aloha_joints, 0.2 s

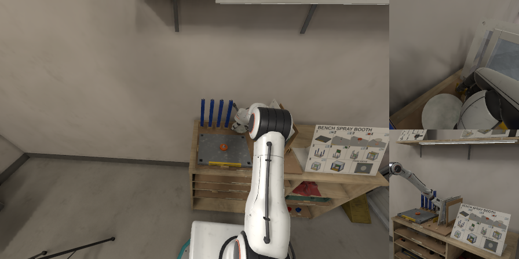R joints 6 50 80 -70 26 115, 862 -132 73, 38 18 -91, 41 -91 -1, 95, tips 21 -13 176, 21 146 177, 9 62 105, -14 57 94, -30 55 84. Torso joints 551. Base. Camera 25 163 821, 72 6 -70, 8 -100 0
[0.103, 0.870, 1.404, -1.215, 0.462, 2.012, 0.70, 0.021, -0.013, 0.176, 0.021, 0.146, 0.177, 0.009, 0.062, 0.105, -0.014, 0.057, 0.094, -0.030, 0.055, 0.084, 0.551, 0.000, 0.000, 0.000]

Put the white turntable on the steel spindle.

[0.091, 0.912, 1.365, -1.253, 0.471, 2.055, 0.70, 0.021, -0.013, 0.176, 0.021, 0.145, 0.177, 0.009, 0.062, 0.104, -0.014, 0.057, 0.093, -0.030, 0.056, 0.084, 0.551, 0.000, 0.000, 0.000]
